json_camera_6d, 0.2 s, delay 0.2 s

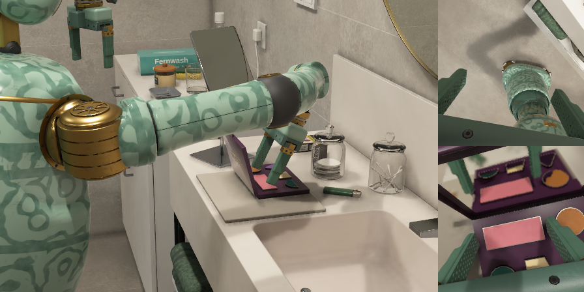R 98 53 1521, -41 89 19, -27 -32 91, 87. L -293 -202 1657, 0 94 33, 73 23 -65, 110. Base. Camera 603, 0 -94 -33
{"right": {"position": [0.098, 0.053, 1.521], "rotation": [-0.871, -0.326, -0.368, -0.266, -0.317, 0.910], "gripper": 0.087}, "left": {"position": [-0.293, -0.202, 1.657], "rotation": [0.688, -0.241, 0.684, 0.726, 0.228, -0.649], "gripper": 0.110}, "base": [0.000, 0.000, 0.000]}

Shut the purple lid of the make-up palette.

{"right": {"position": [0.088, -0.008, 1.493], "rotation": [-0.923, -0.379, -0.066, 0.068, -0.329, 0.942], "gripper": 0.031}, "left": {"position": [-0.293, -0.202, 1.657], "rotation": [0.688, -0.242, 0.684, 0.726, 0.228, -0.649], "gripper": 0.110}, "base": [0.000, 0.000, 0.000]}
